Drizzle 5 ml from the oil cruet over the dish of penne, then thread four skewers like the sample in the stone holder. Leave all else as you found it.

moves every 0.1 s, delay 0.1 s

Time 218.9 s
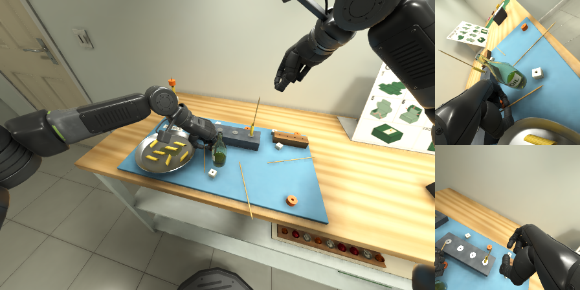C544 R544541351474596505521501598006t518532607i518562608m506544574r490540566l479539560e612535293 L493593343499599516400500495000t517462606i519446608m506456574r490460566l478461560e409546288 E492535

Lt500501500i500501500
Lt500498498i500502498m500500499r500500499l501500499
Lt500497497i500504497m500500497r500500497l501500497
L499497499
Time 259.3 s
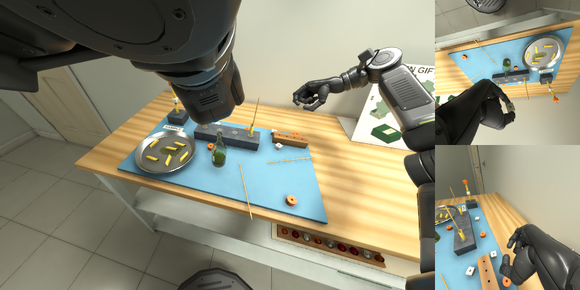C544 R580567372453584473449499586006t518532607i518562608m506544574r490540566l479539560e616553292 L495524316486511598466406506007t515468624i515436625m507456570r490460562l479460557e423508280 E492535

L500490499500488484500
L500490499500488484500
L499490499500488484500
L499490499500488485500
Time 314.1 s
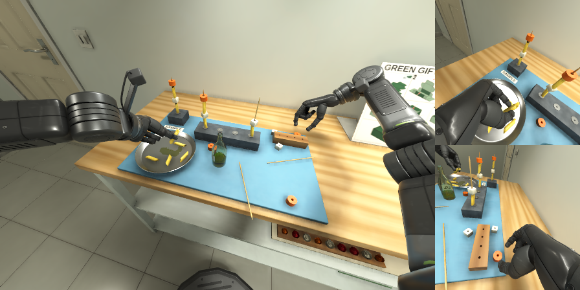C544 R590585370476593471423500563019t515523625i516571626m507544574r490541566l478539560e611556297 L470574339566569529561474425001t515465624i516442626m507456572r490460564l478461559e387526264 E492535

L526480490515507488500
L528479492515506488500
L532477493515507488500
L539476496513509488500e508524519
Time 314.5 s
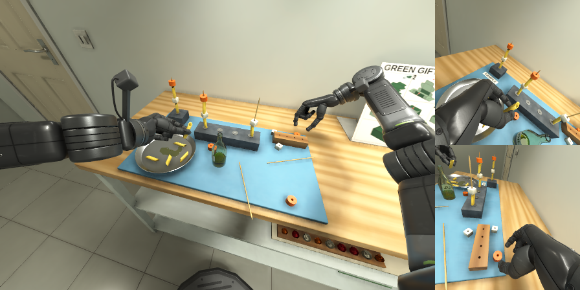C544 R590585371476593471423500563019t515523625i516571626m507544574r490541566l478539560e611556297 L482565336579550535549482415001t515465624i516442626m507456572r490460564l478461559e385531264 E492535

L544476499511510488500e513533526
L548477502509511488500e521537531
L549478506507513489500e526534531
L548478510505515489500e528527528
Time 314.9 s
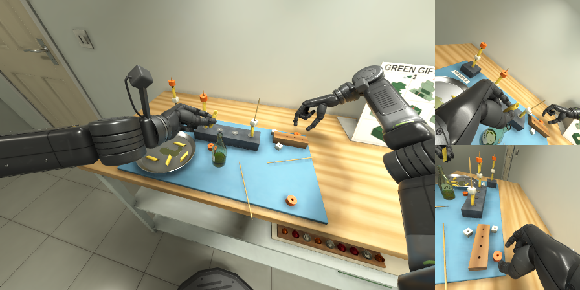C544 R590585370476593471423500563019t515523625i516571626m507544574r490541566l478539560e610556297 L502555336591531528533489406001t515465624i516442626m507456572r490460564l478461559e391542274 E492535

L545479514504516489500e528516524
L539480519504516489500e527506520
L531482522503516489500e525496516
L526483525502517489500
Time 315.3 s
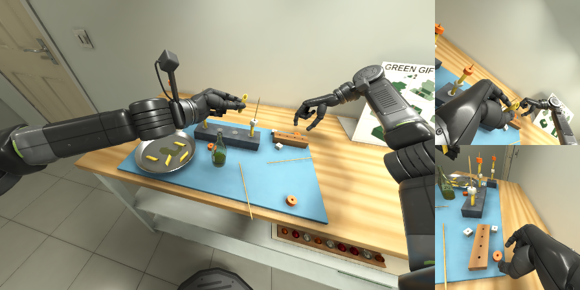C544 R590585370476593471423500563019t515523625i516571626m507544574r490541566l478539560e610556297 L520546342599515508509491401001t515465624i516442626m507456572r490460564l478461559e402549284 E492535

L523483526502517489500
L521483527503516490500
L518484525503514491500
L512493518502510493500
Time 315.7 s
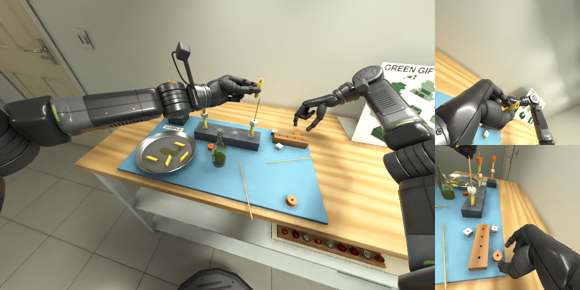C544 R590585370476593471423500563019t515523625i516571626m507544574r490541566l478539560e611556296 L530540352599501483483495402001t515465624i516442626m507456572r490460564l478461559e414537289 E492535

L507505510501506496500
L501506504500503498500
L499502500
hold
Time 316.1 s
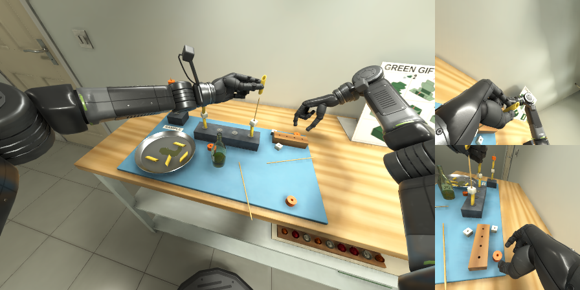C544 R589585370476593471423500563019t515523625i516571626m507544574r490541566l478539560e610556296 L533540356597496475475497403001t515465624i516442626m507456572r490460564l478461559e424532292 E492535

L500499498
hold
L499501500
L499506500499500500500
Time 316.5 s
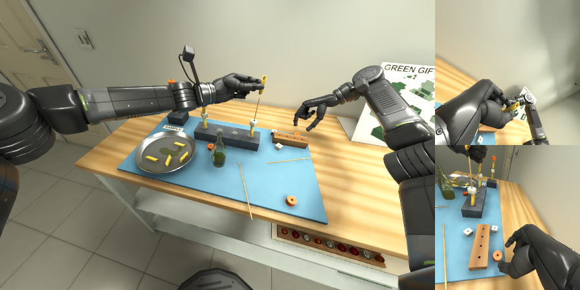C544 R590585370476593471423500563019t515523625i516571626m507544574r490541566l478539560e610556296 L533541356597496475475497403001t515465624i516442626m507456572r490460564l478461559e424532292 E492535

L499509499
L499509499
L499509499
L499510498
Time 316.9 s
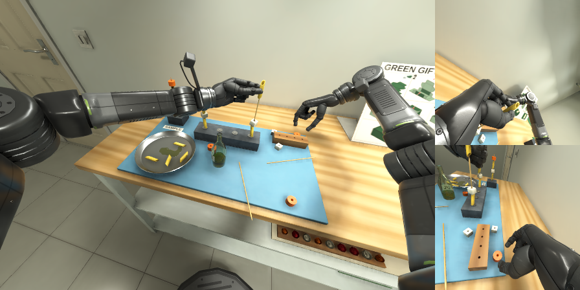C544 R590585370476593471423500563019t515523625i516571626m507544574r490541566l478539560e610556296 L533545357597495475475496403001t515465624i516442626m507456572r490460564l478461559e424534293 E492535

L499514498
L499521498
L499526499
L499528499
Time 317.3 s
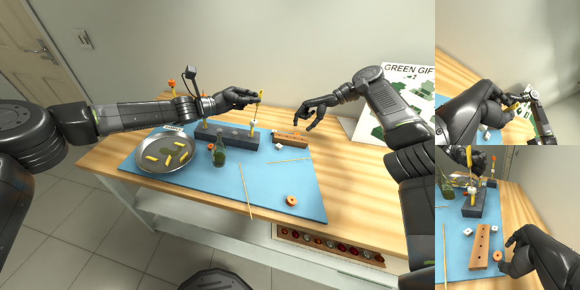C544 R589585370476593471423500563019t515523625i516571626m507544574r490541566l478539560e610556297 L533552356597496475475496403001t515465624i516442626m507456572r490460564l478461559e423540294 E492535

L499526498
L499523498
L499516498
L499507498
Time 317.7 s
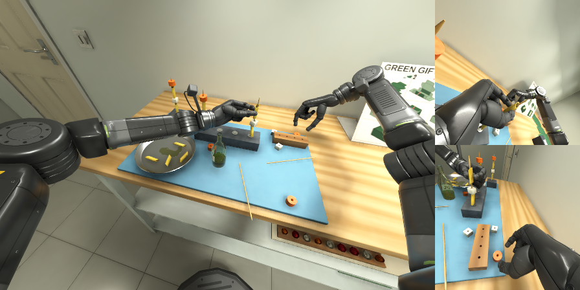C544 R590585370476593471423500563019t515523625i516571626m507544574r490541566l478539560e610556296 L533563356597495475475496403001t515465624i516442626m507456572r490460564l478461559e423549294 E492535

hold
hold
R496508496 Li500501500l500500499
R494518493 L498499499t500499500l500500499
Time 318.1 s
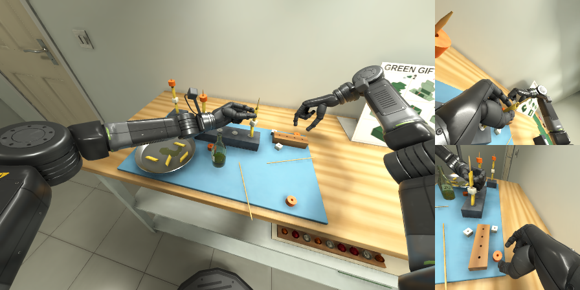C544 R589585370476593471423500563019t515523625i516571626m507544574r490541566l478539560e610556296 L533564356597495475475496403001t515465624i516442626m507456572r490460564l478461559e423550295 E492535

R493522491 L497499500t500501500i500499500l500500501
R494517492e509507492 L496498500t500502500l500500501
R496509495e504503496 L492498500t500502500i500498500
L486499501500500501500t500503500i499497500
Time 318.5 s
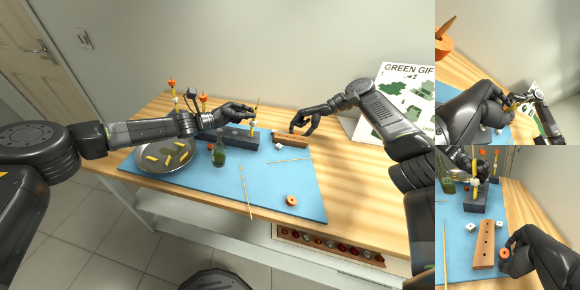C544 R587594367476593471423500563019t515523625i516571626m507544574r490541566l478539560e614560293 L532564357597496475475496403003t515466624i516441626m507456572r490460564l478461559e423550294 E492535

L480499499501499503500t500504500i499495500m500500501r500500501
L479499495503497506500
L488497486505494511500m500500502r500500502
L499494477506493515500l501500501
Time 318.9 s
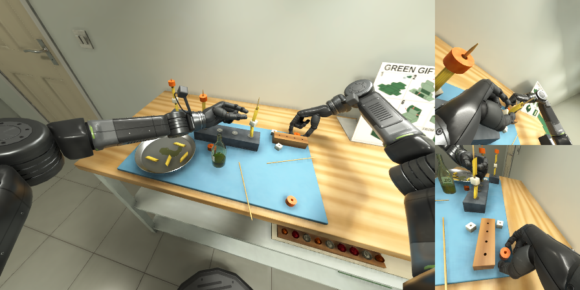C544 R587594367476593471423500563019t515523625i516571626m507544574r490541566l478539560e615561292 L525565356598503478478497402009t515470624i515437626m507456573r490460565l478461559e418547292 E492535

L504493471506493516500
L503493470506493517500
R499499499 L494491470505493517500
L485487470504492518500
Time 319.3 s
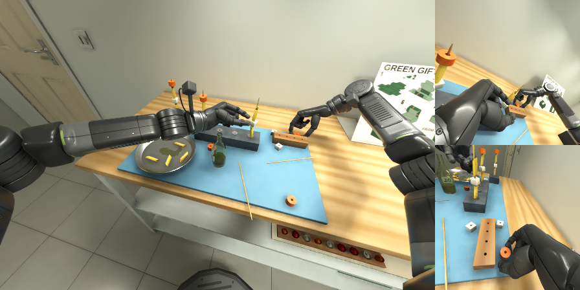C544 R587594368476593471423500563019t515523625i516571626m507544574r490541566l478539560e615561292 L526563345596527490489501401009t515470624i515436626m507456574r490460566l479461560e409548289 E492535

L473482470500492518500
L464479470497493517500
L457478473495494516500
L453478476494494515500e478449460
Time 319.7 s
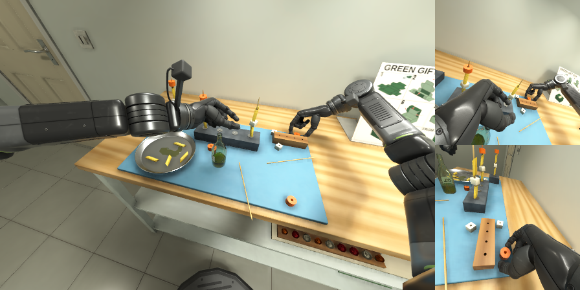C544 R587594368476593471423500563020t515523625i516571626m507544574r490541566l478539560e615561292 L514557334587550500500499400009t515470624i515436626m507456574r490460566l479461560e401534281 E492535

L451477478493494514500
L450476478492494513500
L451476478492495513500
L452476479493495513500e483487466
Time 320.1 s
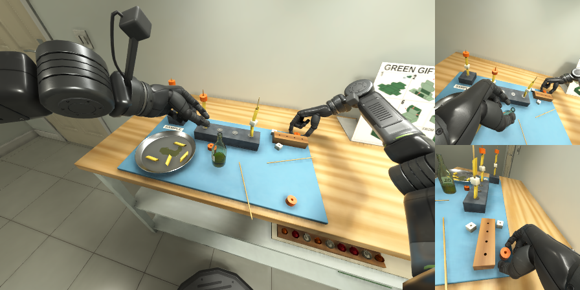C544 R587594368476593471423500563020t515523625i516571626m507544574r490541566l478539560e615561293 L494548325575566501510490401009t515470624i515436626m507456574r490460566l479461560e391518264 E492535

L451477480493494514500e487488468
L452478484493493515500e491489473
L455481491494492516500e497489481
L460483500496491517500e503486489
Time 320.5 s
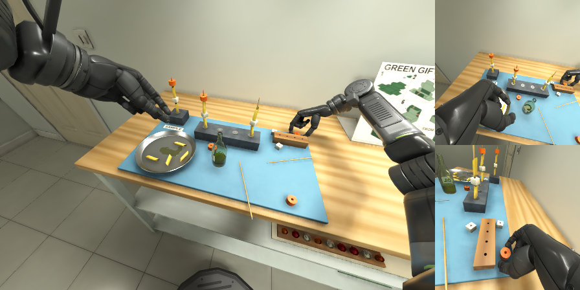C544 R587594368476593471423500563019t515523625i516571626m507544574r490541566l478539560e615561293 L473540317560580501522484404009t515470624i515436626m507456574r490460566l479461560e385514250 E492535

L467489510498491517500e509484498
L473493519500490517500
L481498524502491516500
L487501527503491515500
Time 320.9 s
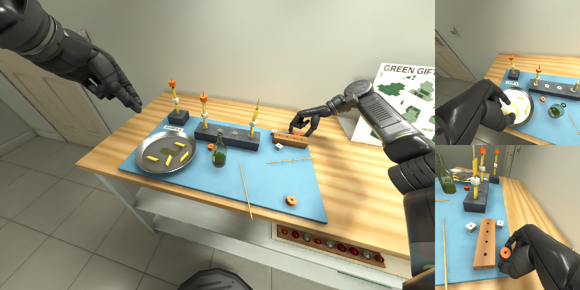C544 R587594368476593471423500563019t515523625i516571626m507544574r490541566l478539560e615561293 L460537322539592506538490408009t515470624i515436626m507456574r490460566l479461560e388508248 E492535

L492502523503493512500
L494502517503495509500
L496500509502497505500
hold
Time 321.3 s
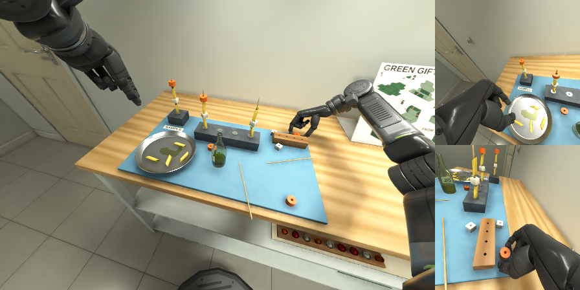C544 R587594368476593471423500563020t516523625i516571626m507544574r490541566l478539560e615561293 L456539331523597512547500412009t515470624i515436626m507456574r490460566l479461560e394504253 E492535

Rt499500500 L499499499
hold
hold
Rt500502500i500497500
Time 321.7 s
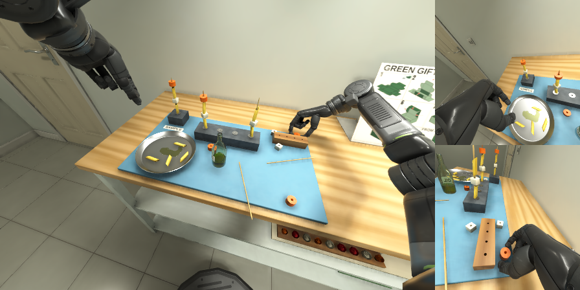C544 R587594368476593471423500563020t515523625i516571626m507544574r490541566l478539560e615561293 L456539332522597512547500412009t515470624i515436626m507456574r490460566l479461560e395503254 E492535

Rt500506500i500494500
Ri500494500
Rt500506500i500493500
Rt500505500i500493500
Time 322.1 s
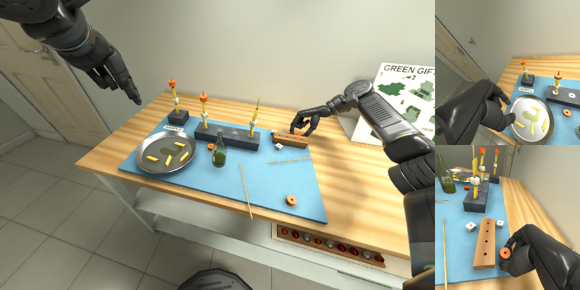C544 R587594368476593471423500563013t516527625i516566626m507544574r490541566l478539560e615561293 L456539332522597512547500412009t515470624i515436626m507456574r490460566l479461560e395503254 E492535

Rt500502499i500497499
Rt500505498i500496498m500500499r500500499l501500498
R499494499m500500497r500500497
R499488499t500506499i501495499l501500497
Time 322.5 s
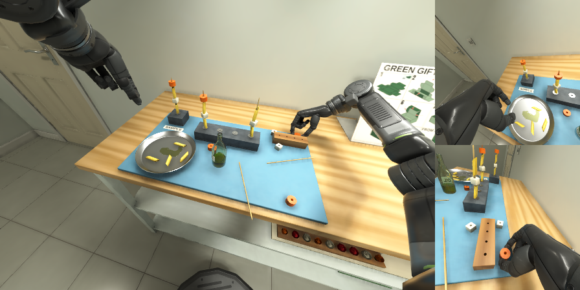C544 R587594368476593471423500563011t516527624i515564626m507544573r490541565l479539559e615561293 L456539332522597512547500412009t515470624i515436626m507456574r490460566l479461560e395503254 E492535

R499482499i501494499m500500497r500500497
R499481499
R499486499
hold
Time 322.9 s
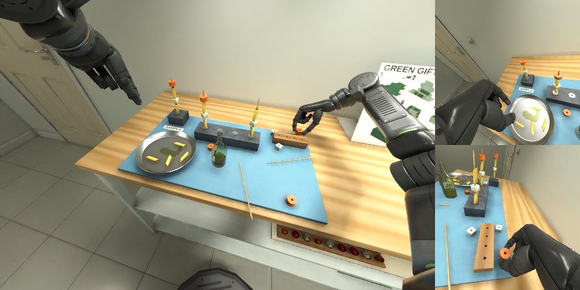C544 R587588368476593471423500563011t516527625i515563626m507544570r490540562l479539556e614559293 L456539332522597512547500412009t515470624i515436626m507456574r490460566l479461560e395503254 E492535

hold
hold
R491491497
R483483495500501500500
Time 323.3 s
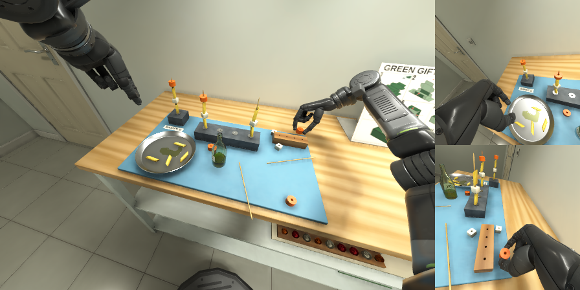C544 R587587368476593471423500563011t516527625i515563626m507544570r490540562l479539556e614558294 L456539332522597512547500412009t515470624i515436626m507456574r490460566l479461560e395503254 E492535

R474474493
R468469492500502500500
R464465492500502500500
R463464491500502500500e498488503
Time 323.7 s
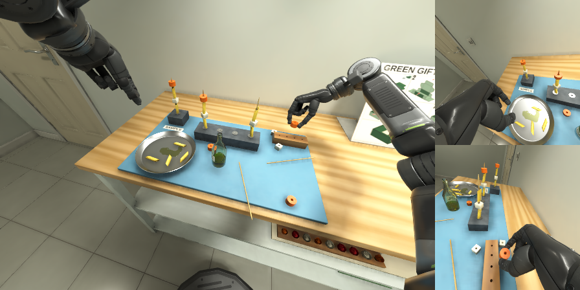C544 R576577365476593472424500565011t516527625i515563626m507544570r490540562l479539556e615557293 L456539332522597512547500412009t515470624i515436626m507456574r490460566l479461560e395503254 E492535

R461463491500502500500e496486504
R462464491
R462463491500502501500
R461463491
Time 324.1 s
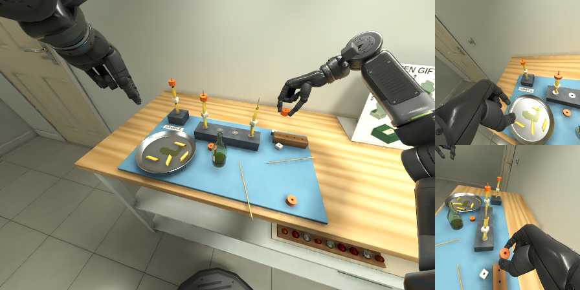C544 R560562362475593472425500567011t516527625i515563626m507544570r490540562l479539556e614551294 L456538332522597512547500412009t515470624i515436626m507456574r490460566l479461560e395503254 E492535

R462464491500502500500
R462464491500502500500
R464466491500502500500
R468471492e484482509
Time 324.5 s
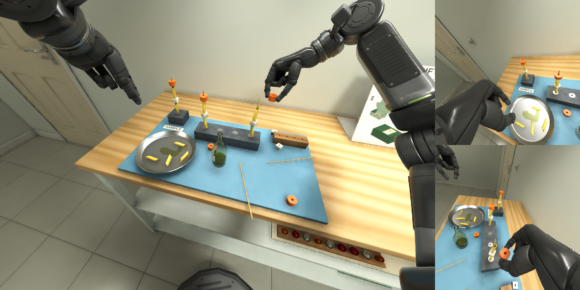C544 R545547358474593473428500569011t516527625i515563626m507544570r490540562l479539556e608545298 L456538332522597512547500412009t515470624i515436626m507456574r490460566l479461560e395503254 E492535

R476485494500501500500
R485498495500501501500
R493504497
hold
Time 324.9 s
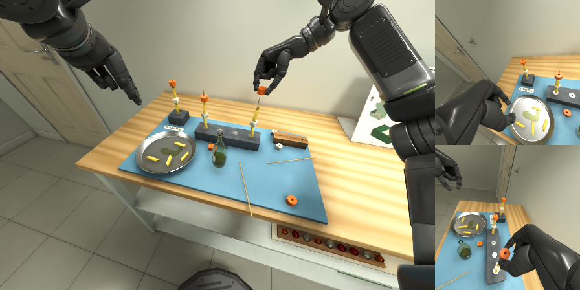C544 R536543357474593473429500570011t516527625i515563626m507544570r490540562l479539556e604541301 L456539332522597512547500412009t515470624i515436626m507456574r490460566l479461560e395503254 E492535

hold
hold
R500503499499500499500
R500507500
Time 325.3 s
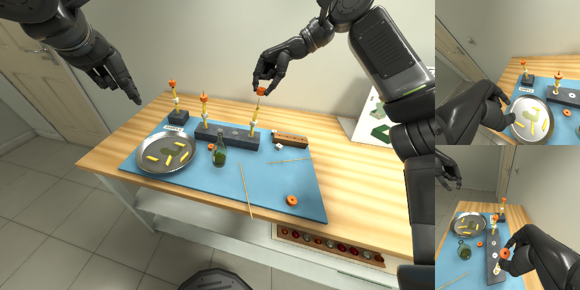C544 R536543356473592473429500570011t516527625i515563626m507544570r490540562l479539556e604542301 L456539332522597512547500412009t515470624i515436626m507456574r490460566l479461560e395503254 E492535

R499509500499500499500
R499509500
R500512499
R500515498
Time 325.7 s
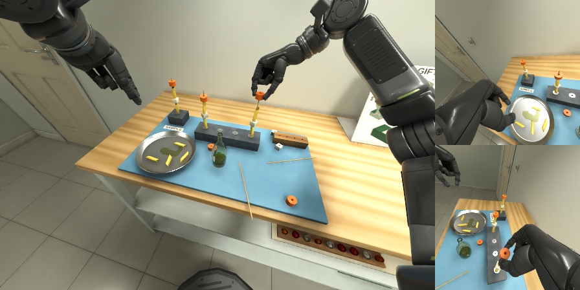C544 R536547357474592472429502570011t516527625i515563626m507544570r490540562l479539556e604543301 L456539332522597512547500412009t515470624i515436626m507456574r490460566l479461560e395503254 E492535

R500516498
R500515499
R500509499
hold
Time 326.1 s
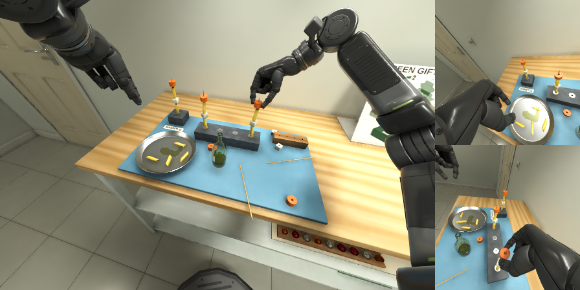C544 R536554357474592472429502570011t516527625i515563626m507544570r490540562l479539556e606547300 L456539332522597512547500412009t515470624i515436626m507456574r490460566l479461560e395503254 E492535

hold
hold
R500498499t499503499i500497499
R500497500t500501500i500499500
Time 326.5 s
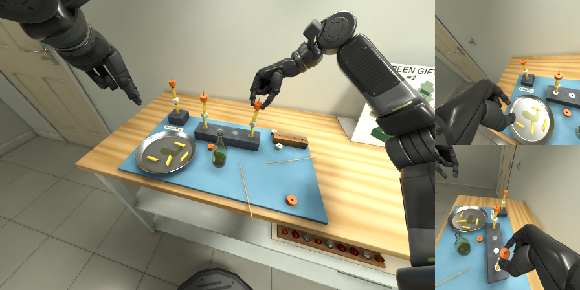C544 R536555357474592472429502570011t516527625i515563626m507544570r490540562l479539556e607548300 L456539332522597512547500412009t515470624i515436626m507456574r490460566l479461560e395503254 E492535

Rt500499500i500501500
R500497499t500498500i500502500
R500495499t500498500i500502500
R501493500t500497500i500503500
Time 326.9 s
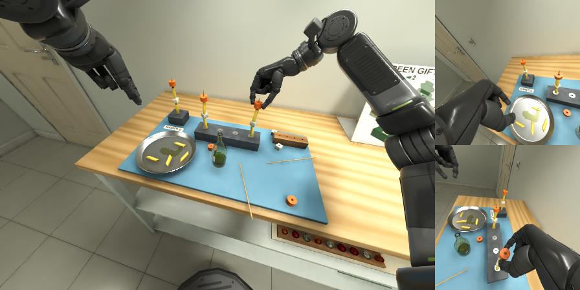C544 R536554357474592472429502570014t515525625i515565626m507544570r490540562l479539556e607547300 L456539332522597512547500412009t515470624i515436626m507456574r490460566l479461560e395503254 E492535

R503488502t500496500i500506500m500500502r500500501l500500501
R504484504t500498500r500500502l500500502
R504481504
R504482504m499500502r500500502l500500502
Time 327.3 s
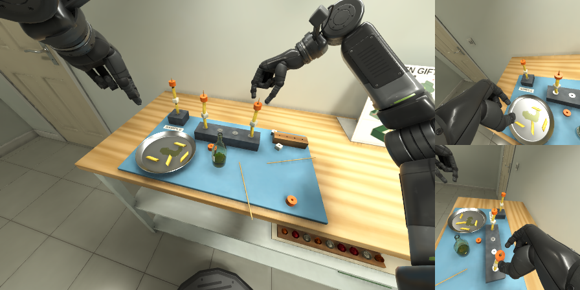C544 R537549358474592472429502570020t515522625i515571626m507544572r490540564l479539558e605545301 L456539332522597512547500412009t515470624i515436626m507456574r490460566l479461560e395503254 E492535

R503489502r500500502
R501495500m500500502
hold
Rm500500501
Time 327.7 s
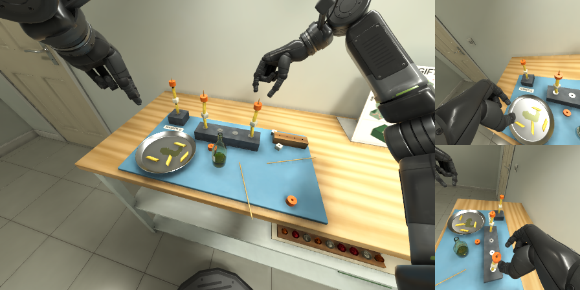C544 R538545360474592472429502570020t515522625i515571626m506544574r490540566l478539559e603543302 L456539332522597512547500412009t515470624i515436626m507456574r490460566l479461560e395503254 E492535

hold
Rt500499500i500501500
Rt500492501i499510501
Rt500480501i499522501
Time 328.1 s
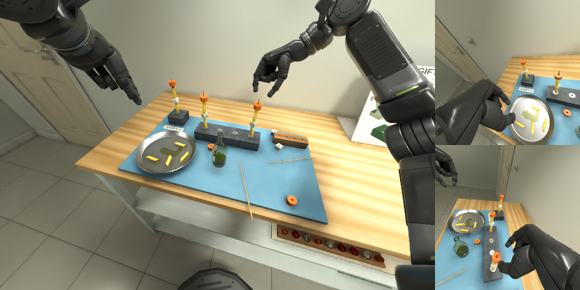C544 R538545359474592472429502570021t515522625i515572626m506544574r490540566l478539559e603543302 L456539332522597512547500412009t515470624i515436626m507456574r490460566l479461560e395503254 E492535

Rt500471499i500528498
Rt500473497i500523496
Ri501513497
hold
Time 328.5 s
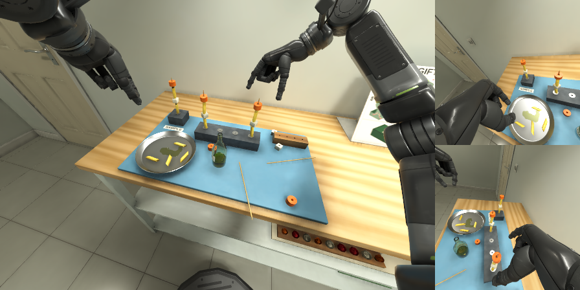C544 R538545359474592472429502570066t515492624i515602624m506544574r490540566l478539559e603543302 L456539332522597512547500412009t515470624i515436626m507456574r490460566l479461560e395503254 E492535

hold
hold
hold
hold
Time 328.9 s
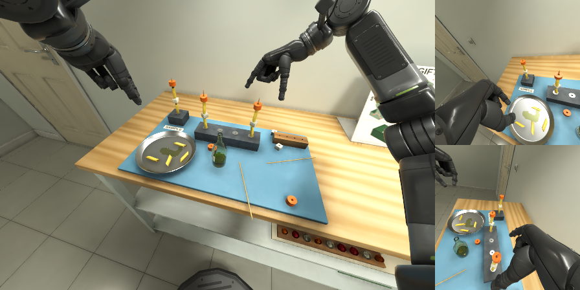C544 R538545359474592472429502570072t515488623i515605624m506544574r490540566l478539559e603543302 L456539332522597512547500412009t515470624i515436626m507456574r490460566l479461560e395503254 E492535

hold
hold
hold
hold
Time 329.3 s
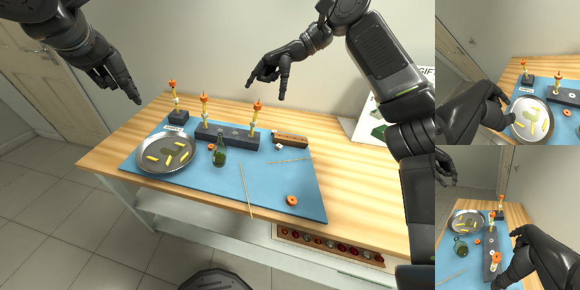C544 R538545359474592472429502570072t515487623i515605624m506544574r490540566l478539559e603543302 L456539332522597512547500412009t515470624i515436626m507456574r490460566l479461560e395503254 E492535

hold
hold
hold
hold
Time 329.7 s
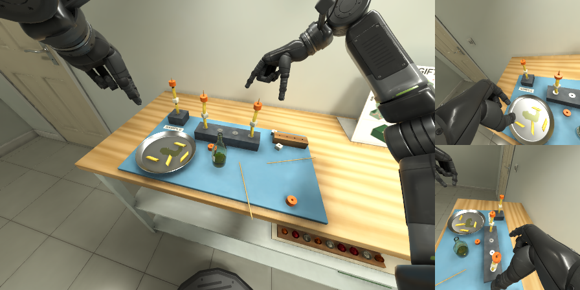C544 R538545359474592472429502570072t515487623i515605624m506544574r490540566l478539559e603543302 L456539332522597512547500412009t515470624i515436626m507456574r490460566l479461560e395503254 E492535

R499499493500499499500t500510502i499490502
R498499487501498499500t500515502i499484501e507499495
R498500481501497500500t500515499i500484496
R498500477501497500500t500511495i500489491
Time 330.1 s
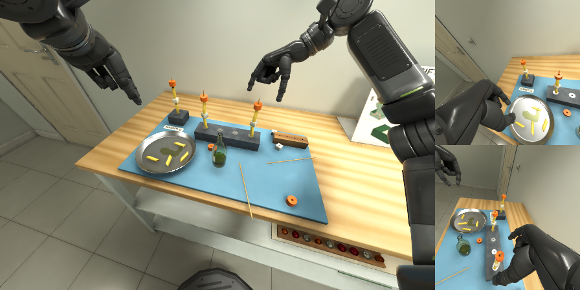C544 R538545356476593472427502569054t515499625i515592625m506544574r490540566l478539559e604542301 L456539332522597512547500412009t515470624i515436626m507456574r490460566l479461560e395503254 E492535

R497501474501496500500t500510489i501489484
R496502472502495499500t501511484i501489487
R495504470502494499500t501510487i502490492
R495505468502494500500t501511492i501490498
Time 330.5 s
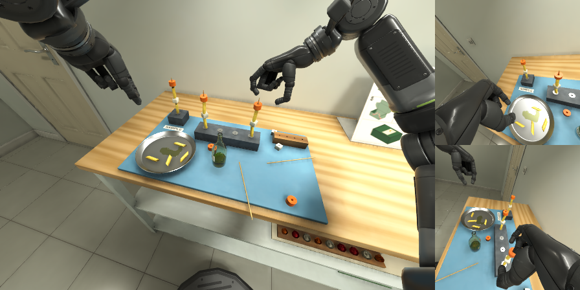C544 R537547346478594473423501564031t516514611i516577609m506544574r490540566l478539559e610544297 L456539332522597512547500412009t515470624i515436626m507456574r490460566l479461560e395503254 E492535

R495507468502493500500t501510497i501489499
R495508468502492499500t501511499i501489500
R494510469502491499500t501508500i501495500e510504491
R494513471503491499500i501496500
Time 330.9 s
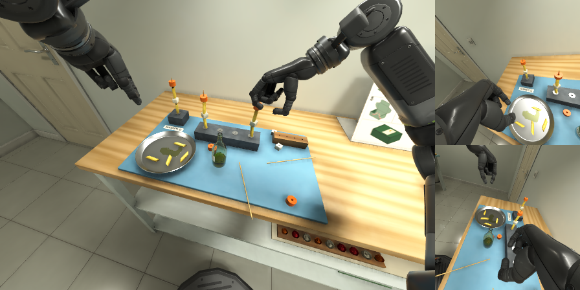C544 R535550333482595474417499556012t517526606i518564608m506544574r490540566l478539559e615548293 L456539332522597512547500412009t515470624i515436626m507456574r490460566l479461560e395503254 E492535

R494515472503490499500t500505500i500498500
R494516473503490499500t500499499i501494498m500500499r500500499
R493517476503490499500t500498500i500499500m500500501r500500501
R493518478503489499500t500502500m500500501
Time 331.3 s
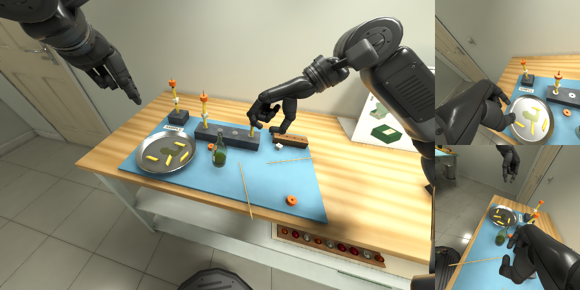C544 R533557322487596476410498544006t517530606i518560607m506544574r490540565l478539559e619550290 L456539332522597512547500412009t515470624i515436626m507456574r490460566l479461560e395503254 E492535

R494519481503489499500t501507497i501495497m500500499r500500499l501500499
R494520483503489499500t500501500i500501500m500500499r500500499l501500500
R494521485504490499500t500500501r500500499
R494522487504490499500m500500501r500500501l500500501
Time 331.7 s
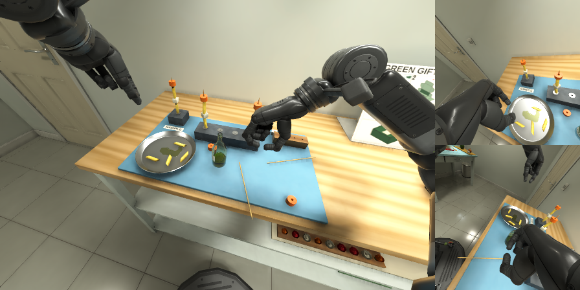C544 R531566314492597479404498529003t518533605i519559606m506544573r490540565l479539559e620554288 L456539332522597512547500412009t515470624i515436626m507456574r490460566l479461560e395503254 E492535

R495522488503489499500
R495522490503489499500e500506500
R494523491504489499500
R494522492504490499500
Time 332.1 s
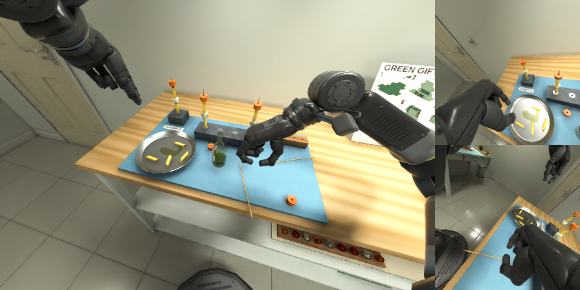C544 R529575310496598483401498514005t518533607i518561608m506544574r490540566l479539560e620557288 L456538332522597512547500412009t515470624i515436626m507456574r490460566l479461560e395503254 E492535

R495521492503490499500
R495520492503491499500
R496518493503492499500
R497515494502493499500
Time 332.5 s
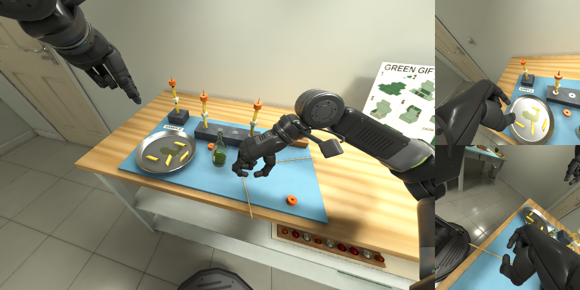C544 R527585307500599487400499500005t518533607i518561608m506544574r490540566l479539560e619561289 L456538332522597512547500412009t515470624i515436626m507456574r490460566l479461560e395503254 E492535

R497512496502495499500
R497508496502496500500
R499504497
hold
